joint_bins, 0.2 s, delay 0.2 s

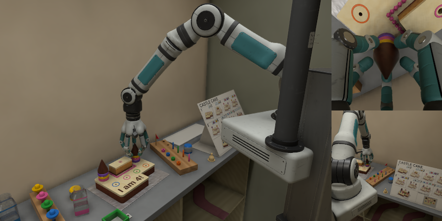R joints -46 50 88 0 42 23, 477 430 949, 0 0 -100, 92 39 0, 45, tips 0 -31 146, 29 -9 147, 17 24 146, -18 24 146, -29 -9 146. Torso joints 809. Camera -439 674 1441, 87 -37 -31, -40 -92 -1

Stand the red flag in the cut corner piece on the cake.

128 117 131 128 136 147 62 128 131 128 124 130 128 127 126 128 131 125 128 131 129 128 128
